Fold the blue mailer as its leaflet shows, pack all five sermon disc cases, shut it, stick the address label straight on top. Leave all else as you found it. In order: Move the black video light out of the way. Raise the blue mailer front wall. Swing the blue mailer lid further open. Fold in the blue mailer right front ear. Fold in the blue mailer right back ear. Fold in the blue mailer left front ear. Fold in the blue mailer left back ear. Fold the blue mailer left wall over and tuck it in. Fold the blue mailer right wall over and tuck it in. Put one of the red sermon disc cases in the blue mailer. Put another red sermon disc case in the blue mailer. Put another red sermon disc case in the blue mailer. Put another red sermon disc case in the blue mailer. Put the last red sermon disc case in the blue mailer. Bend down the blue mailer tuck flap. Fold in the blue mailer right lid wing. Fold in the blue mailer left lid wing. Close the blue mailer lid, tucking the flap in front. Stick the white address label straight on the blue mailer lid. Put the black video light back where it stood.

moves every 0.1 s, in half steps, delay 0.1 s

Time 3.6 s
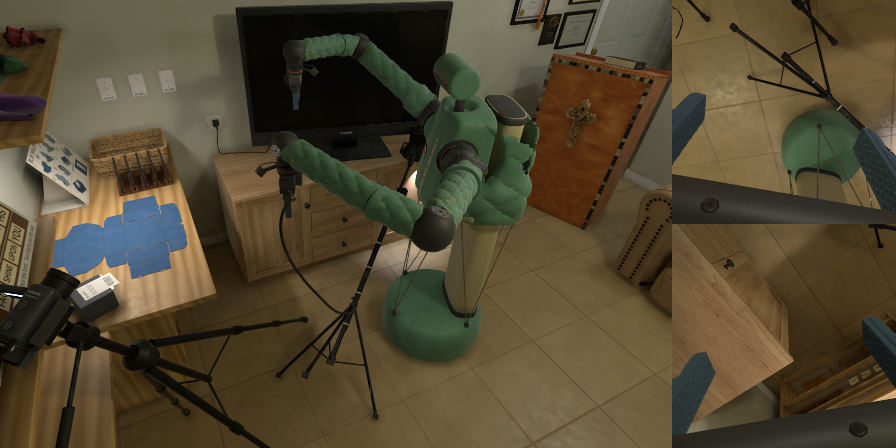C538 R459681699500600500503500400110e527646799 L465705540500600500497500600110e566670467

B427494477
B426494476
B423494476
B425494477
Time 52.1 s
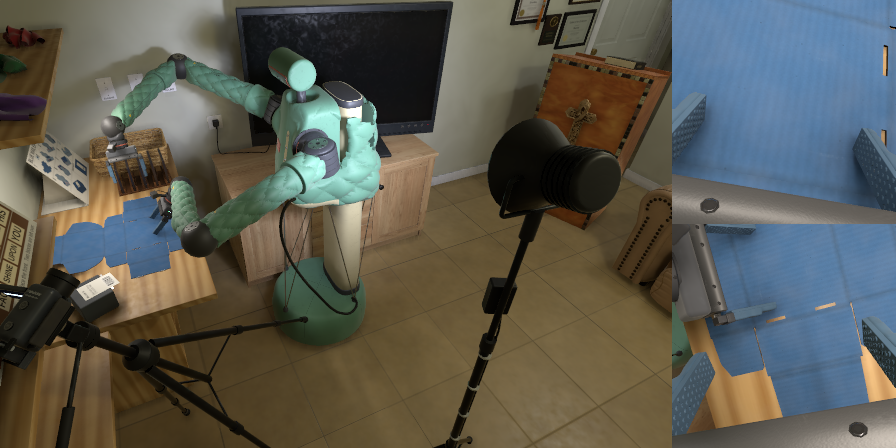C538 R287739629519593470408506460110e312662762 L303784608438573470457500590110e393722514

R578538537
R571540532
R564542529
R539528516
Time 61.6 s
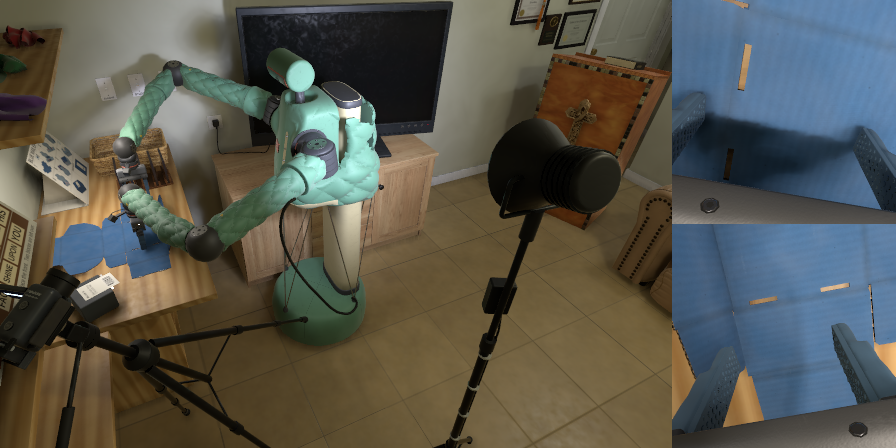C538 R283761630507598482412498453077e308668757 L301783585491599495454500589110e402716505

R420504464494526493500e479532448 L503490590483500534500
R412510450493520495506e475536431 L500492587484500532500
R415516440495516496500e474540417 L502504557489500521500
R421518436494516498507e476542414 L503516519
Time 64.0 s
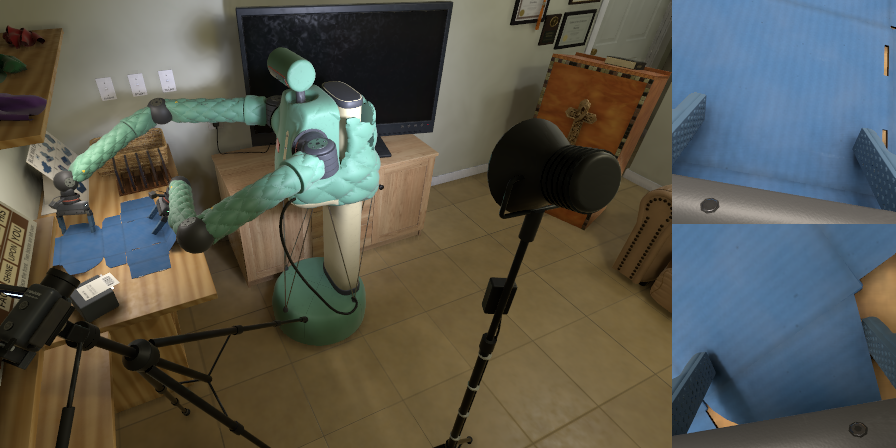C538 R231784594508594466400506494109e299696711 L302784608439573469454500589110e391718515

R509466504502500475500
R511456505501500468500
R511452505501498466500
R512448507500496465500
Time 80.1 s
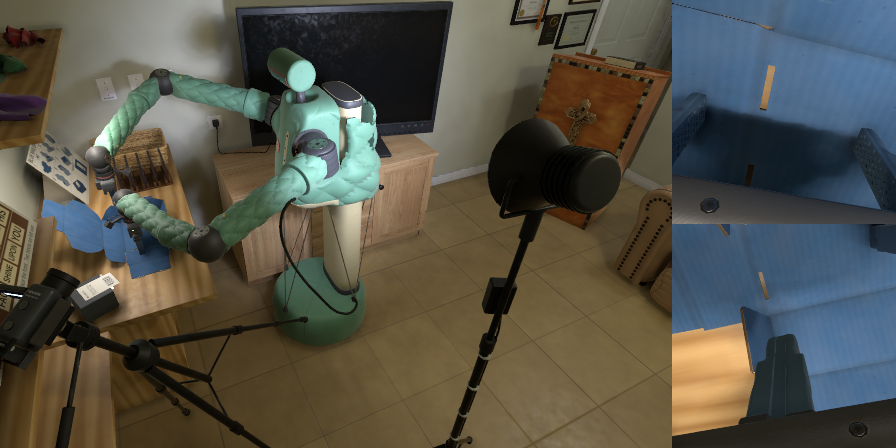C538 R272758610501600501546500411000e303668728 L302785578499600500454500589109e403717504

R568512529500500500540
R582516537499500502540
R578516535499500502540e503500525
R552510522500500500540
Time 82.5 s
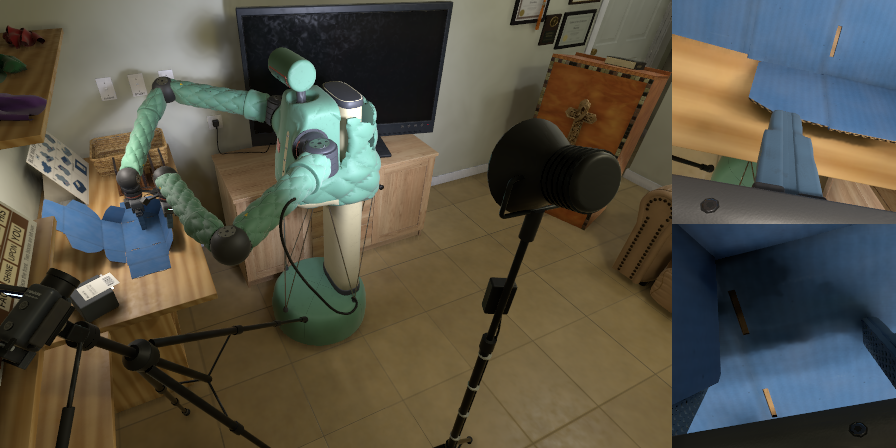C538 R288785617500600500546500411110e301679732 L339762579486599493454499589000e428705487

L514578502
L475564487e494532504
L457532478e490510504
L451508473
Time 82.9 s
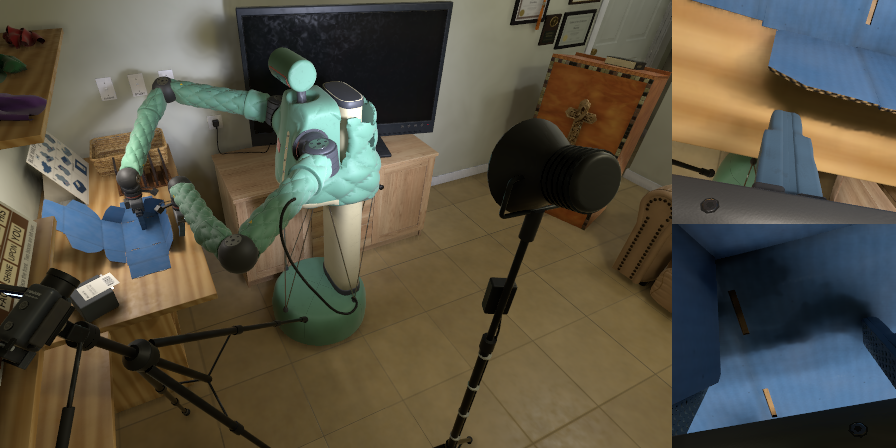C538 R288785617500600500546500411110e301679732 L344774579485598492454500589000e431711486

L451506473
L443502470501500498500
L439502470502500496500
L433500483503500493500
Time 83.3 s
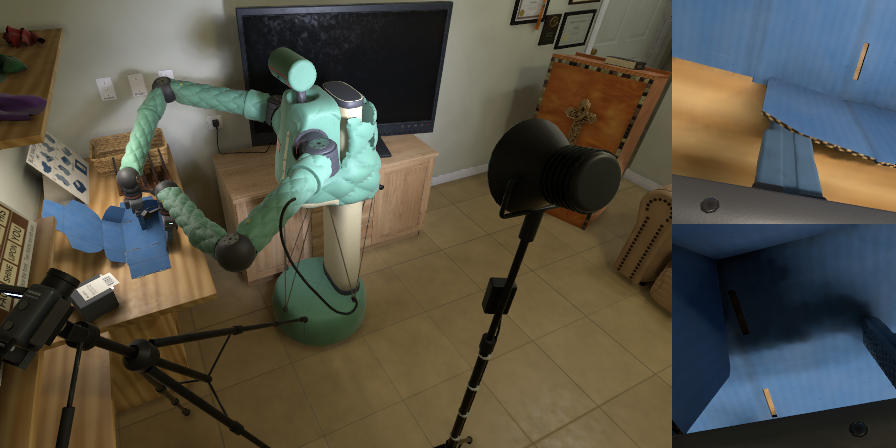C538 R289785617500600500546500411110e301679732 L334775573485599492454500589000e429711487

L436494501505498489500e445500529
L442480530505500489500e432496537
L450478551504500491500e428494541
L466488570506500490500e429506546
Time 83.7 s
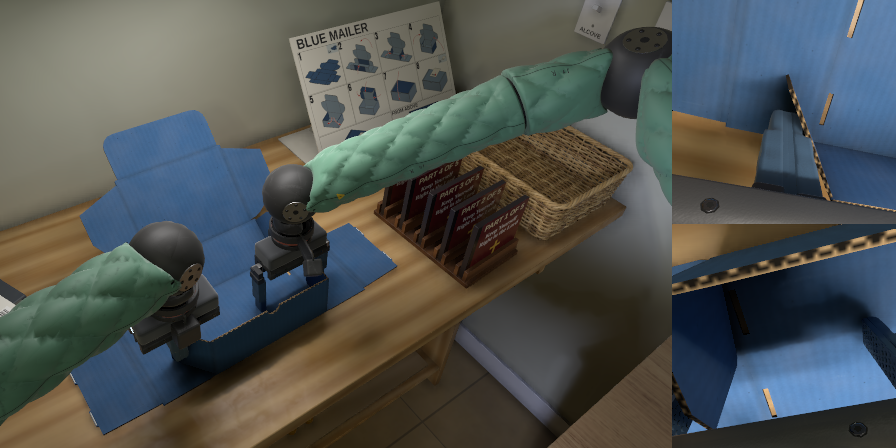C543 R494690403500600500422500437110e609584414 L457678363494600507578500563000e397615251

L576500534490500490500e533516576
L580518511490500490500e531524562
L573524496492500494500e523524545
L521488502498500499500e508500517
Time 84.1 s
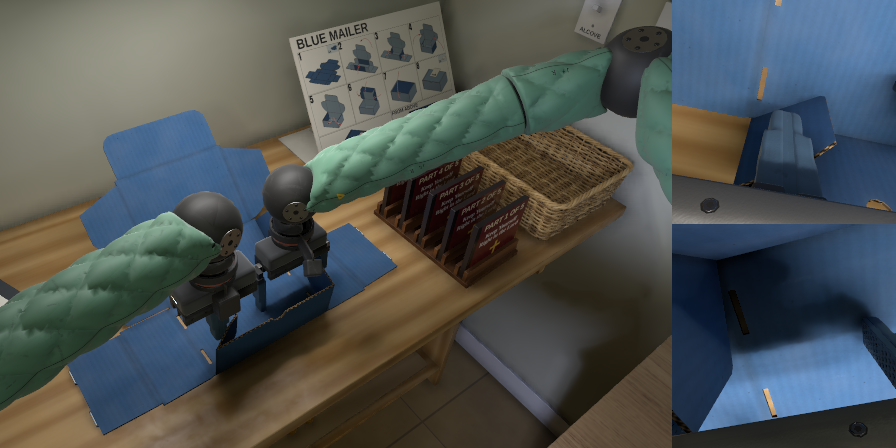C543 R494690403500600500422500437110e609584414 L471679371500600500578500563000e403616265

L466442518503500502500
L432414522
L434420516502500501500
L453446509
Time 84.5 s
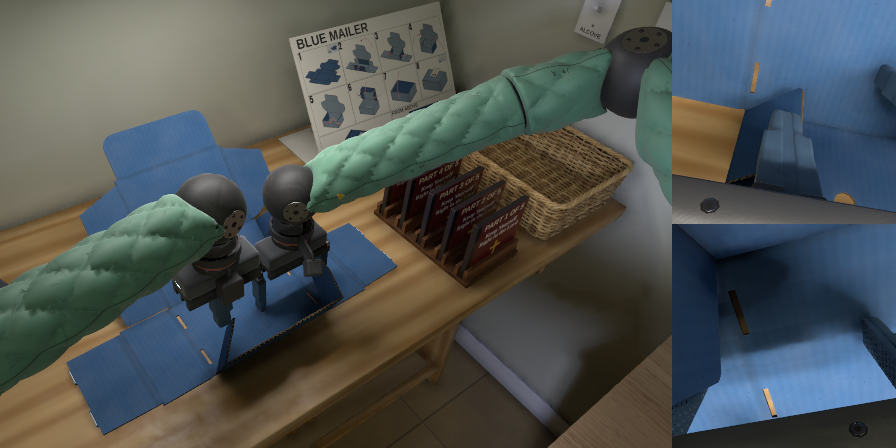C543 R494690403500600500422500437110e609584414 L469671373500600499578500563000e403612266

hold
L498498499500500500500
hold
hold
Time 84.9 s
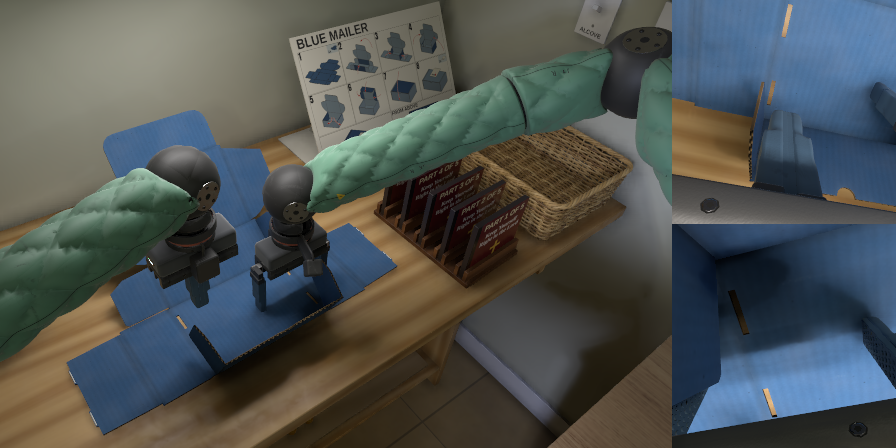C543 R494690403500600500422500437110e609584414 L463664375500600500578500563000e402609264

hold
hold
L459508521503500502500e502506504
L416516542507500504500e500504500
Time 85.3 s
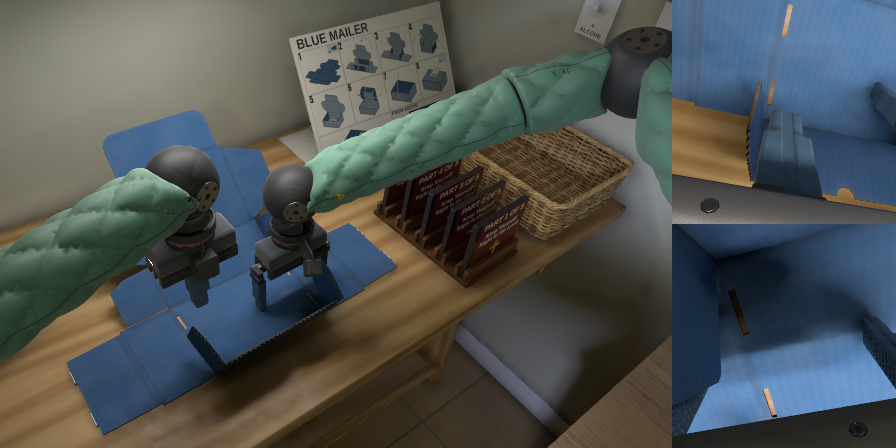C543 R494690403500600500422500437110e609584414 L463664375500600500578500563000e402609264

L393520551508500506500
L393520551508500506500
L393518551508500506500
L393518551507500507500e509510518
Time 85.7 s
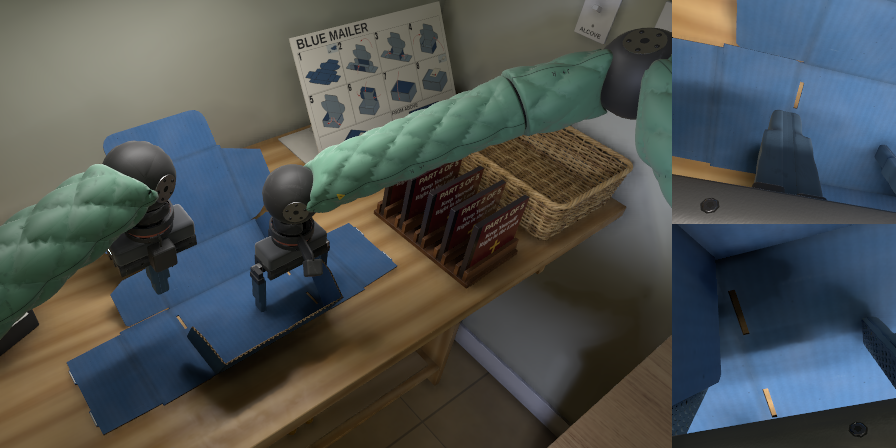C543 R494690403500600500422500437110e609584414 L443668384497600505578500562000e401610263

L393518551509500508500e509508518
L401522549510500507500e511514522
L439540529e511528520
L484554509e510532517
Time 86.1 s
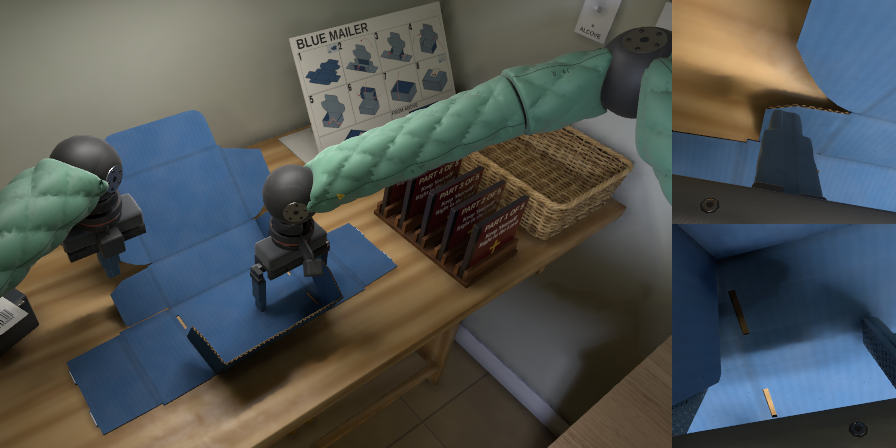C543 R494690403500600500422500437110e609584414 L422673395493599510578500562000e402612265

L508568498e509538511
L513560495
L523518487
L535474478
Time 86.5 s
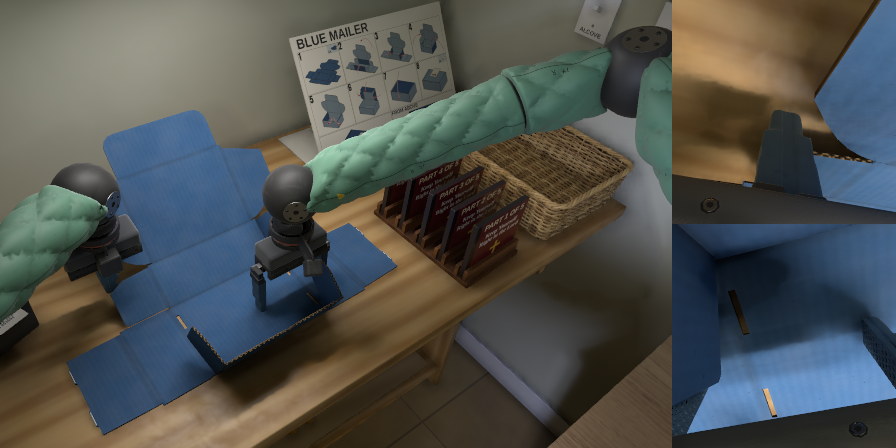C543 R494690403500600500422500437110e609583414 L421686396492599511578499562000e403617266

L544452467
L550450462502500497500
L553456468504500493500
L551464474506500492500e493492486
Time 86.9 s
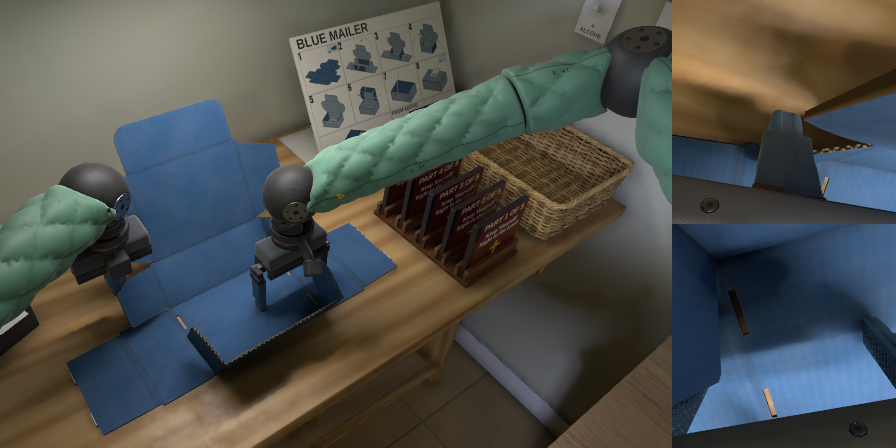C543 R494690403500600500422500437110e609584414 L427678390492599512578499563000e401615261

L551474489506500492500e501498503
L555482501504500493500
L558494518503500495500
L560504533501500498500
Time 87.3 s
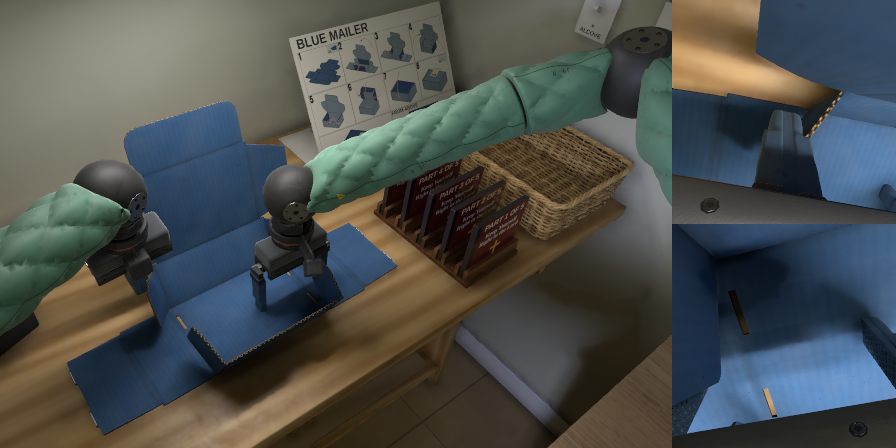C543 R494690403500600500422500437110e609584414 L438673387497599516578492562000e400614259

L552518545495500504500
L543530554493500507500e541508581
L531544557492500509500
L518542551493500507500
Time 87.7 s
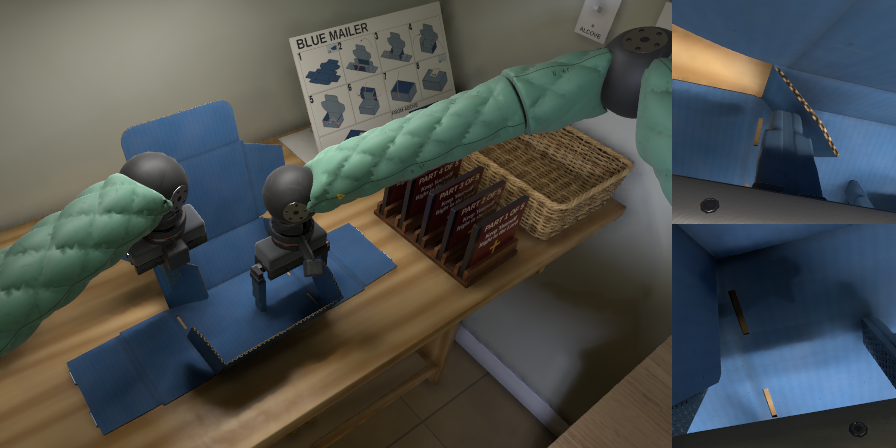C543 R494690403500600500422500437110e609584414 L448676396496599513578495563000e406615270

L509496511488500499500
L500436471483500489500
L492396456481500485500e491460489
L483400464485500487500e495462497
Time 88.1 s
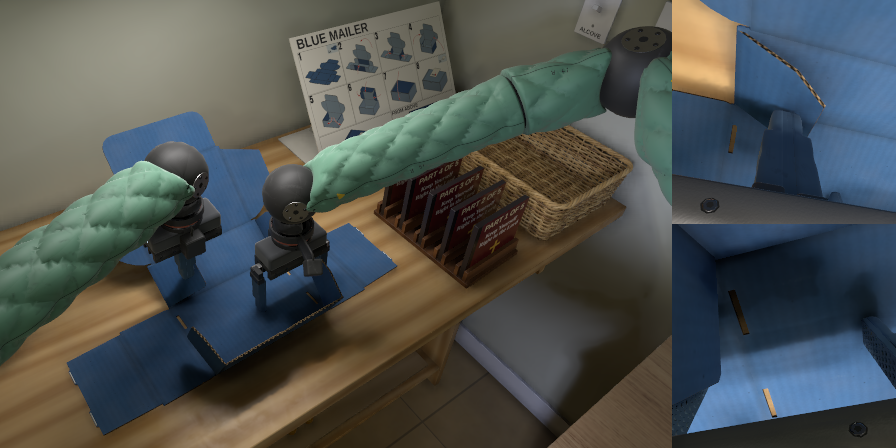C543 R494690403500600500422500437110e609583414 L451676399496600505578500563000e410614278

L462440491496500495500e497476498
L442490514505500503500
L433516524509500508500
L435522528512500511500
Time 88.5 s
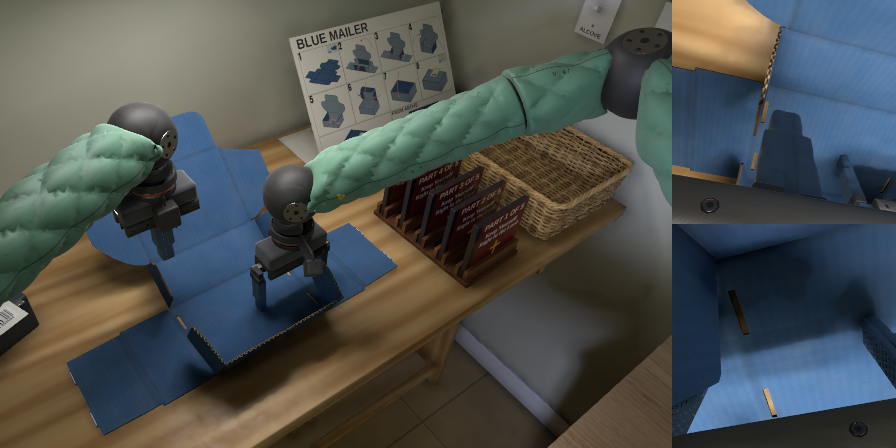C543 R494690403500600500422500437110e609584414 L444664397500600500578500563000e408608275

L454542525514500512500
L473554518515500513500
L501528496513502509500
L521492473510500507500e489500478
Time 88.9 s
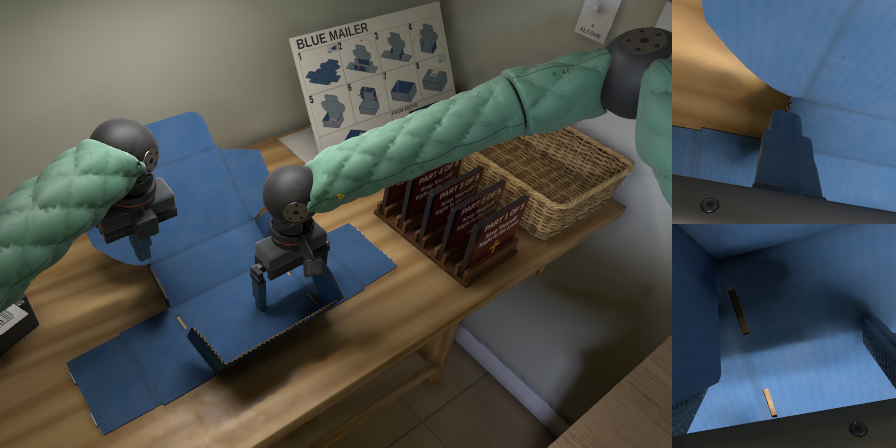C543 R494690403500600500422500437110e609584414 L434672402492599509578500563000e407612274

L531472458e487486477
L536478454502500501500
L537492453
L539498454
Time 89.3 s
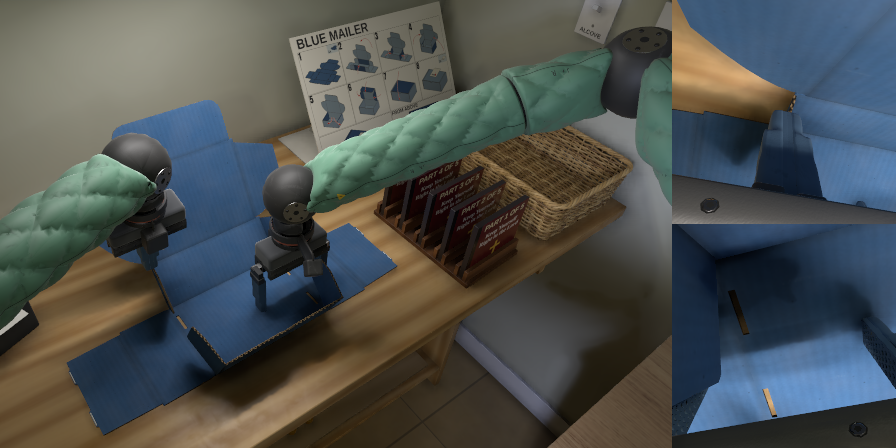C543 R494690403500600500422500437110e609584414 L439669395489598514578500563000e404610268

R503524495491502492500 L539510454
R503522495482502483500 L534518458
R502522494476502479500 L521516473
R502522494474500478500 L509510487
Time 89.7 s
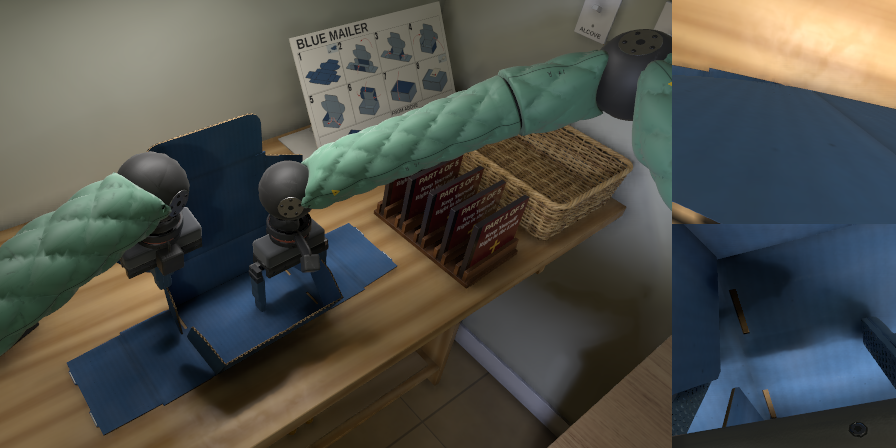C543 R494690403505600494422500437110e607585414 L446670386489598514578500563000e401611263

R502522494476502479500
R503522495479502481500e456536497
R503522495486502488500e463526497
Re477524499
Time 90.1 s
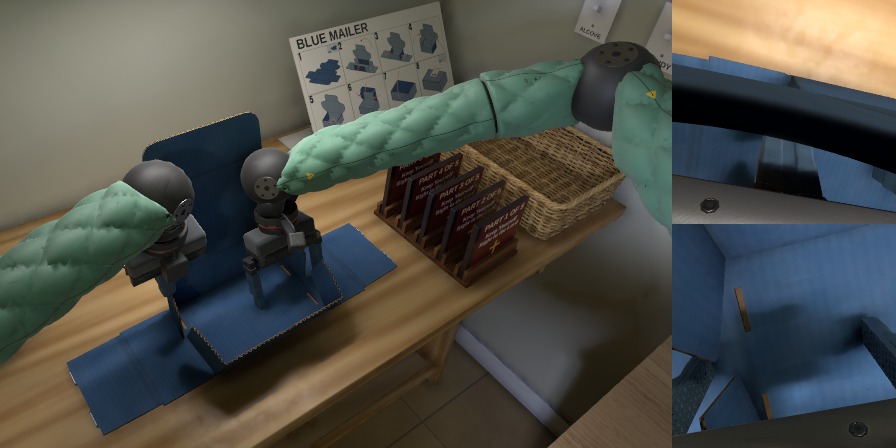C543 R494689403519595477422500437110e601589413 L448671385489598514578500563000e401612262

hold
hold
L508482506
L511464505497500498523e508484520
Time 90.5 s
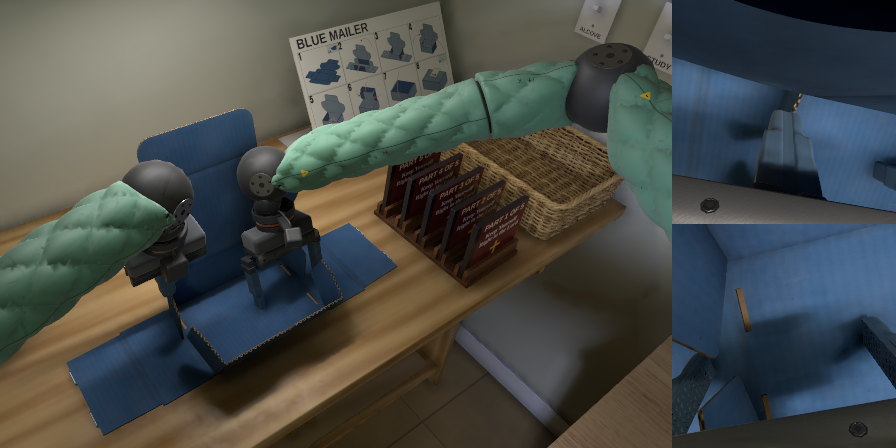C543 R494689403520595475422500437110e600590413 L448671385489598514578500563000e401612262

L494458477493500496500e496482492
L471472439492500494540e479490452
L456492419493500493529e472504430
L452506417493500493531e475510430
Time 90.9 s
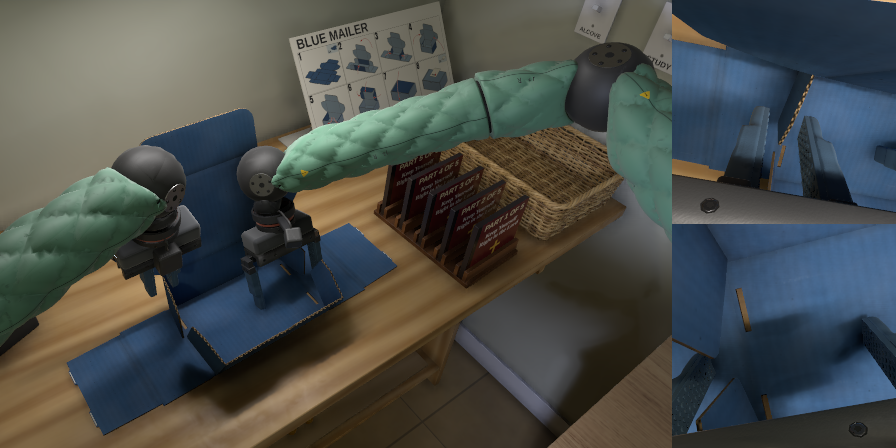C543 R494689403520595475422500437110e600589413 L446665380492599510578500563034e399608258

L456524419491502492500e478518432
L462536428492506490532e482522434
L469556438495512487500
L476568450497516486510
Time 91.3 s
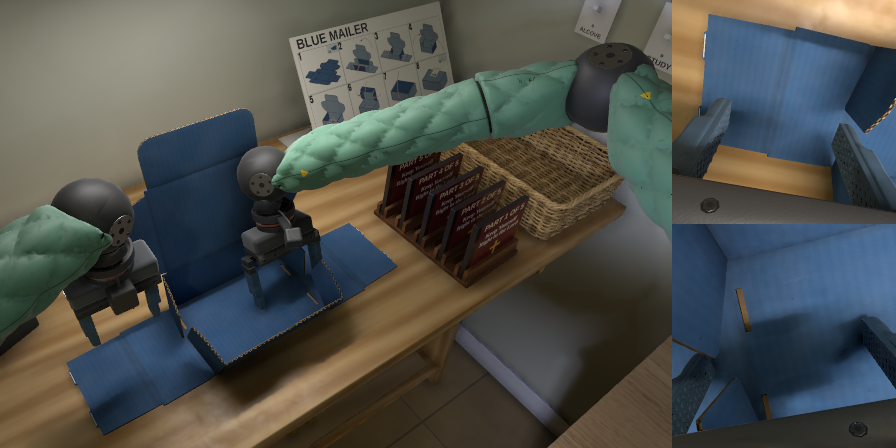C543 R494689403520595475422500437110e600590413 L437670363498600505579498561086e394610242

L485582465500512490500
L489580480
L497554491
L499518497500500500500
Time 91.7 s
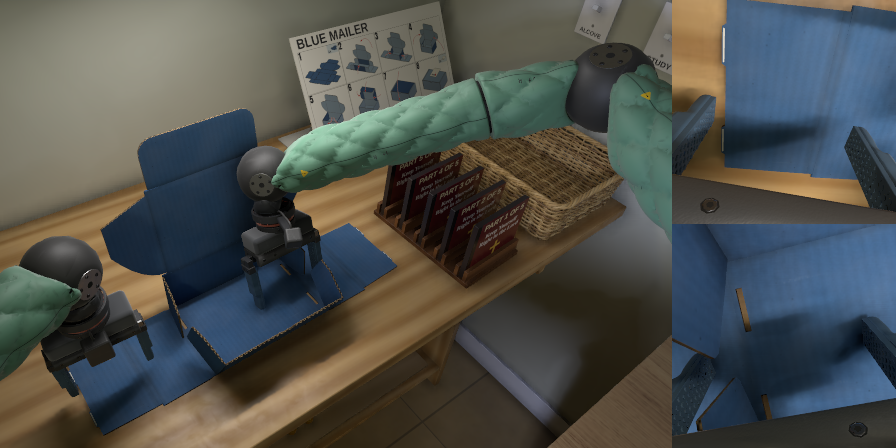C543 R494689403520595475422500437110e600590413 L433686356506600504583493555096e393619233

hold
hold
L503506502
L504512505498500499500e503502517
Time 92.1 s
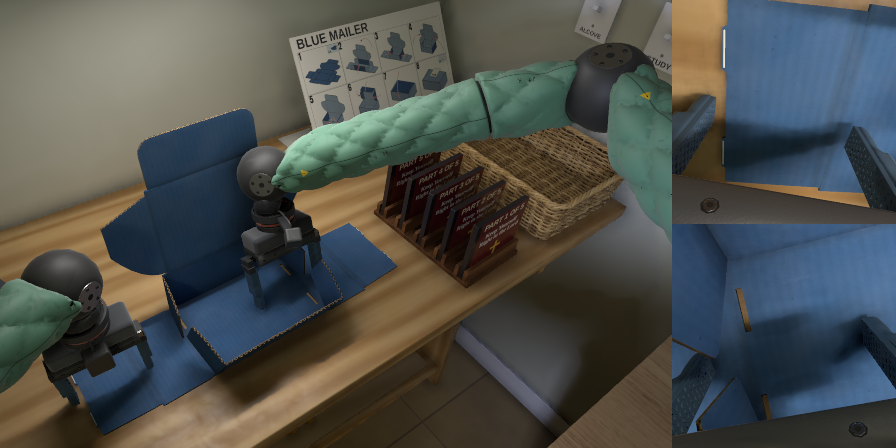C543 R494689403520595475422500437110e600590413 L432688355506600504583493555096e393620232

L507510504e505506521
L507502504e505506518
L508502506
L508500506
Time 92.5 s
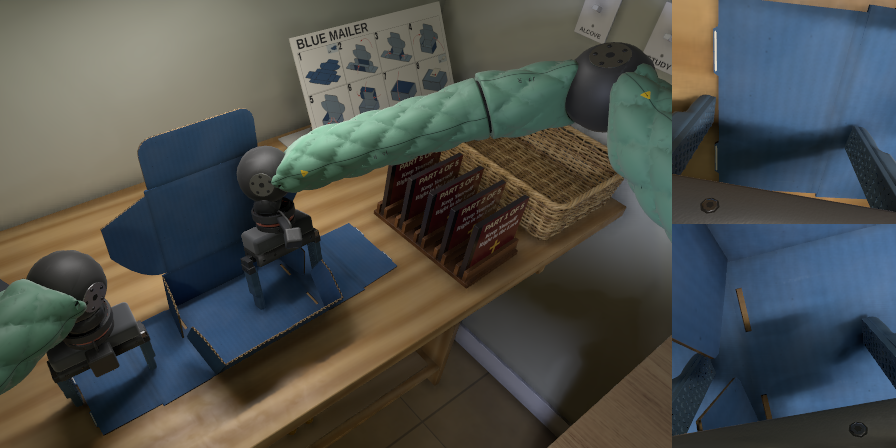C543 R494689403520595475422500437110e600589413 L433690356506600503583493555097e393620234

L508500506
L507500504503500499500
L507500504514500507500
L507498504526500515500
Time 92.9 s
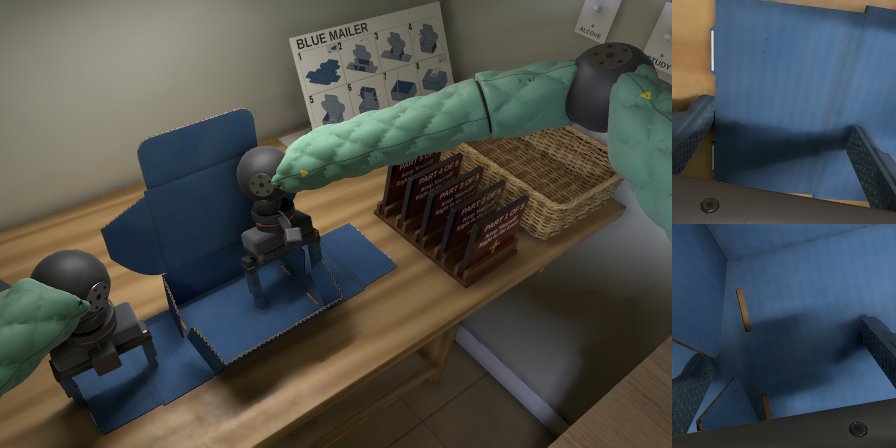C543 R494689403520595475422500437110e600590413 L433690356504600504583494556097e393620235

L505496503533498520500
L505496503534496518500
R503524492498500499500 L505496506529492515500
L504496508519486511500e501508496
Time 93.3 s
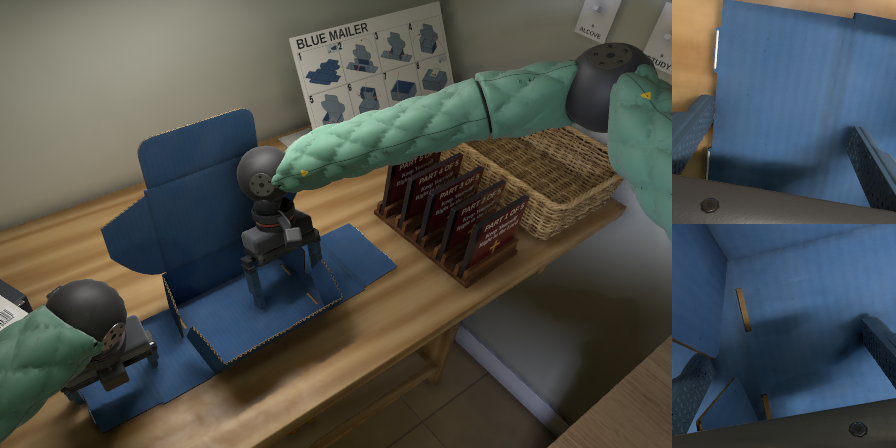C543 R494689403520595475422500437110e600590413 L433689357489596525582494556097e392621228

L503496509511482505500e502502511
L503494509504480501500e504504519
L503492509498486503500
L504492508492490509500
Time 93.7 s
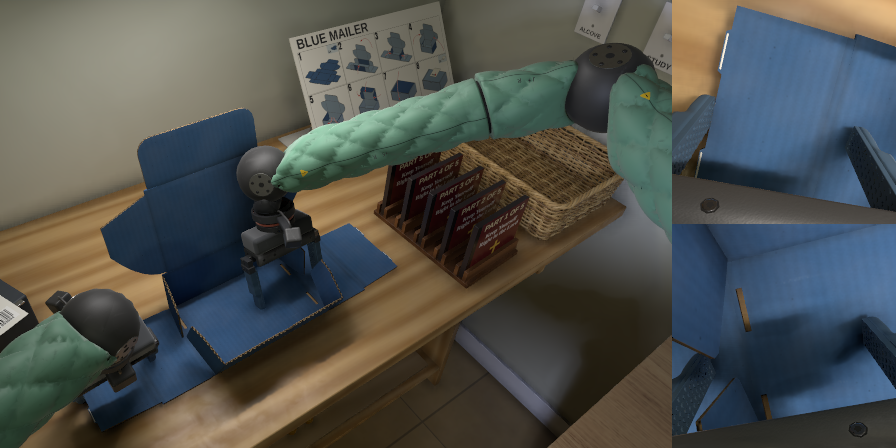C543 R494689403520595475422500437110e600590413 L432689358481594529575495566097e392621228

L504488508484490516500
L506484509478490521500
L511478512477492520500
L515476513480496511500
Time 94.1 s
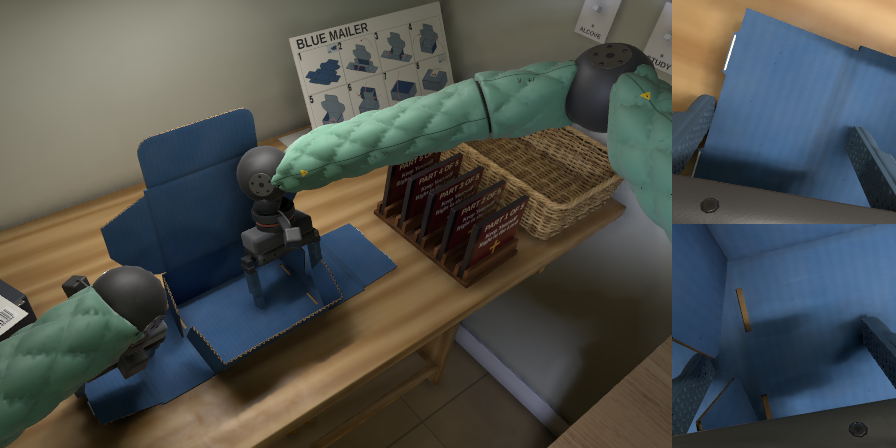C543 R494689403520595475422500437110e600590413 L432686359467593515570513571097e394619238

L520470513488502499500
L526466515497508486497
L532464517502512479500e501496506
L535466519504512476479e501498503
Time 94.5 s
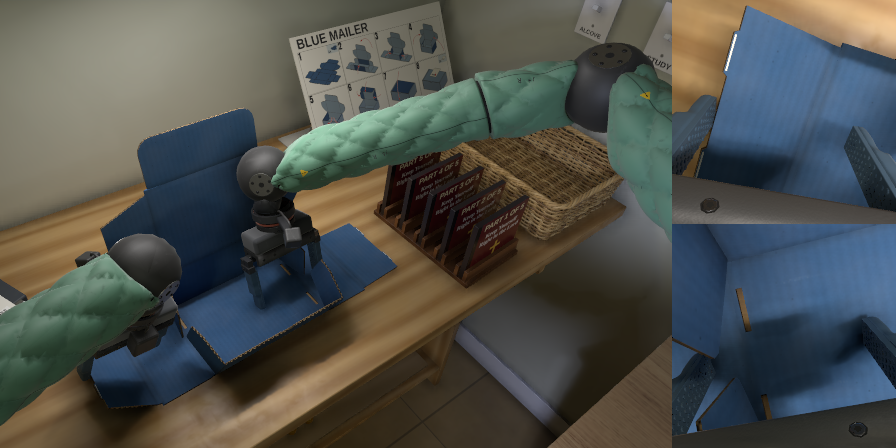C543 R494689403520595475422500437110e600590413 L435680361469595507571518568096e395616245

L533472520507510478500e500502500
L526486518512508479471
L513490506513508480500
L503498495515506481464
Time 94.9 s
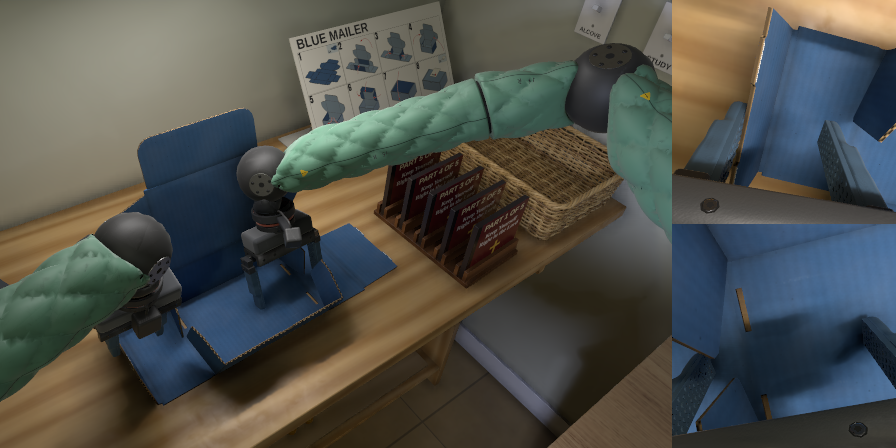C543 R494689403520595475422500437110e600590413 L441675365484598514577504564047e395615245

L492508487512504486500
L484514484506502492474
L490510490500500500500
L500504500498498503500
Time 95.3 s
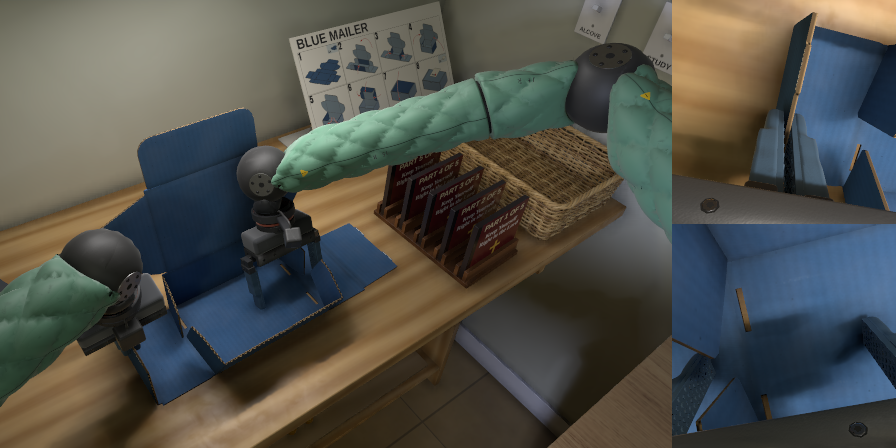C543 R494689403520595475422500437110e600590413 L438677362492598520578494562002e393618236

L505504503498500503500
L503504502499500502500
hold
hold
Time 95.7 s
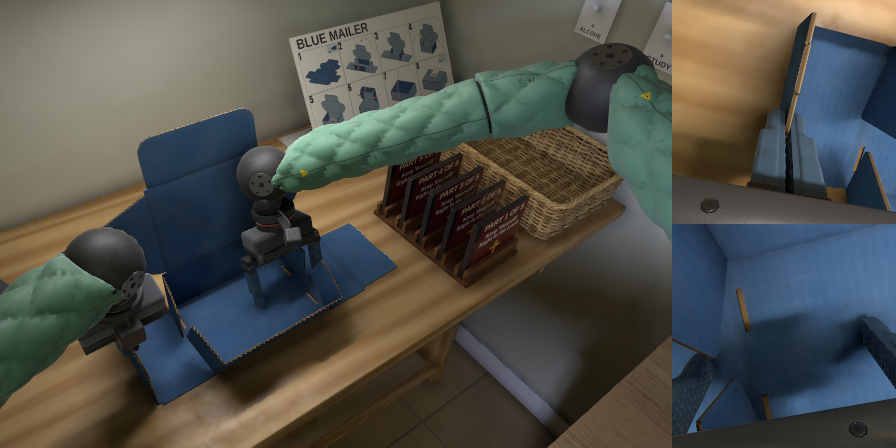C543 R494689403520595475422500437110e600590413 L438677362490598518578497562002e393617237

L503488502
L504474505
L509456511498500503500
L516448516497498505500e507472539
L523446520496498507500
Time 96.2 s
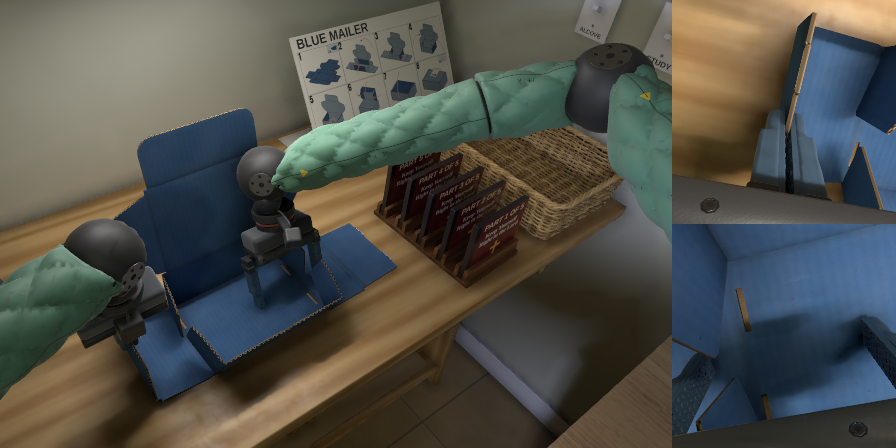C543 R494689403520595475422500438110e600590413 L439672363489598517578498562002e394616238

L529450522497498505500
L532458524
L534462528502498497516
L539480531512502486500
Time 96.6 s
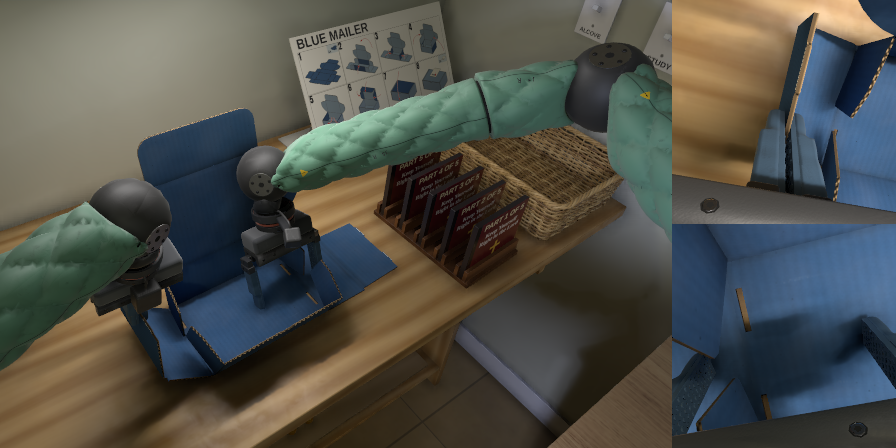C543 R494689403520595475422500438110e600590413 L443662366484598513578505563002e395609247

L544496535521506476533
L544510535526506469500e499544487
L542504531525506471514
L540508527524506472500
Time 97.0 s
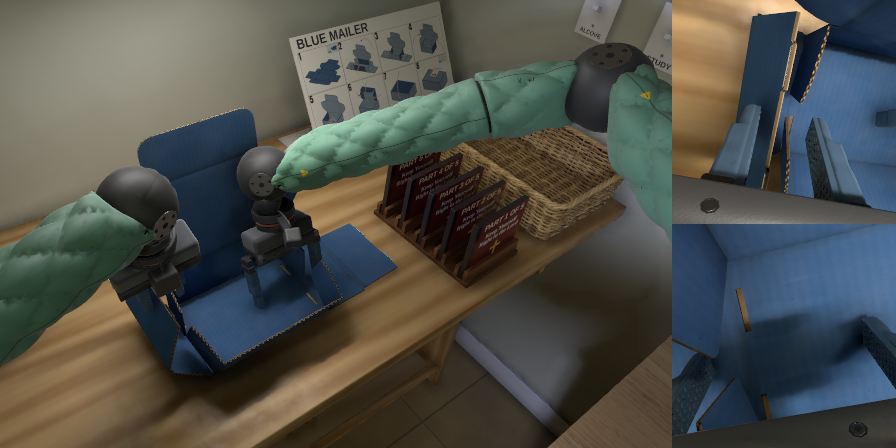C543 R494689403520595475422500438110e600590413 L452661373497597524579488560035e396613248

L535512524522508474500
L523516516521508473500
L513516506520506475480
L499514497513504485500
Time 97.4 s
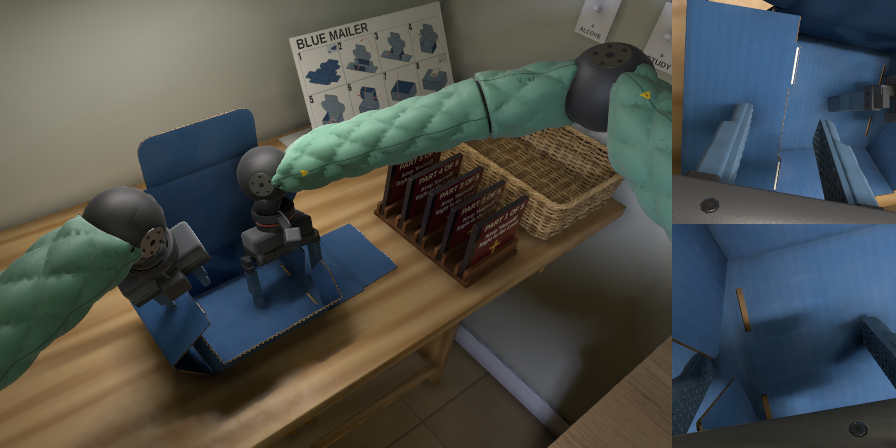C543 R494689403520595475422500438110e600589413 L458663378517591538578464552046e396622243

L491512492504502493462
L485512490498498503500
L483510489493498510482
L488508492487496515500
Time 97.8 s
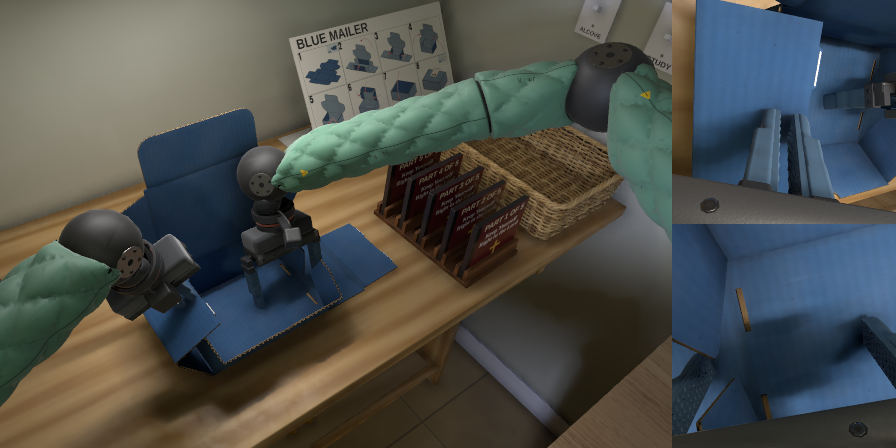C543 R494689403520595475422500438110e600589413 L457666377523588542576457549006e395626238

L493506496485494519508
L495506497484494520500e507472543
L490508493484494520531
L485508490488496514500
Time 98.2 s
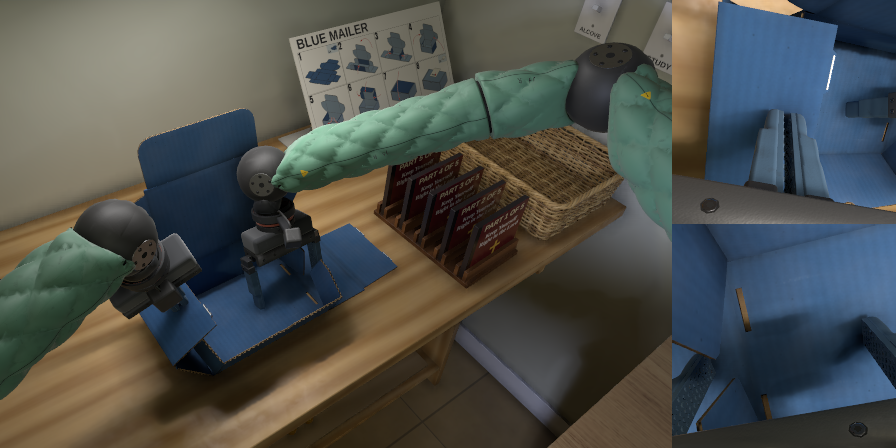C543 R494689403520595475422500438110e600590413 L454666375511593534578470555006e395621242

L478504485496498507531
L474508482500500500500
L476508481502500497531
L478514485508502488500
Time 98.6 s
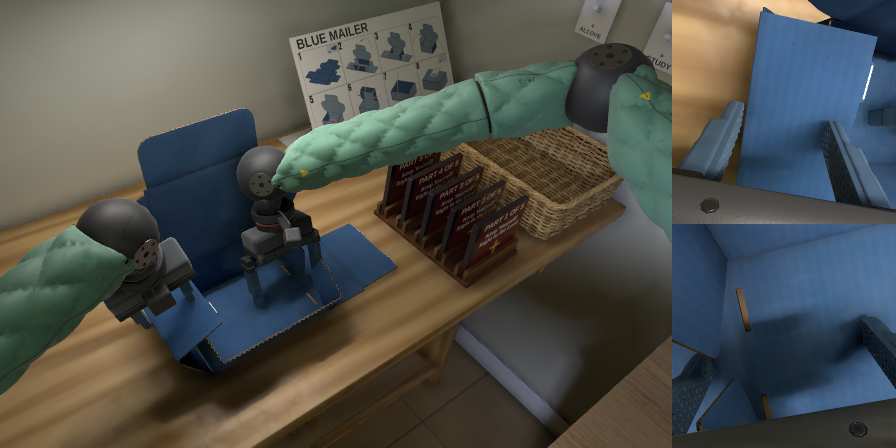C543 R494689403520595475422500438110e600590413 L451668373506595530579477557058e395620241

L482516490516506480516
L492518497521506476500
L504512505522506474491
L516504516519506476500
